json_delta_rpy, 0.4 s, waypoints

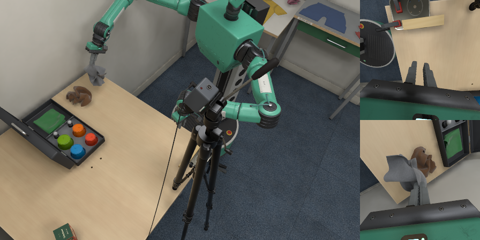R 727 -386 219, 46 10 -88, 88 8 47, 2. L 541 267 225, -1 0 -100, 100 7 -1, 16. Base. Camera 1129 855 1418, -41 -42 -81, -81 58 11

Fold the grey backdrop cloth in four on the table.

{"right": {"position": {"x": -5.5, "y": 32.3, "z": 58.2}, "rotation": {"roll": -1.3, "pitch": 7.9, "yaw": -3.7}, "grip": 0.00}, "left": {"position": {"x": 0.6, "y": -2.4, "z": -1.5}, "rotation": {"roll": -2.1, "pitch": -0.4, "yaw": 0.3}}, "base": {"forward": -0.1, "left": 0.2, "turn_left": 0.0}}
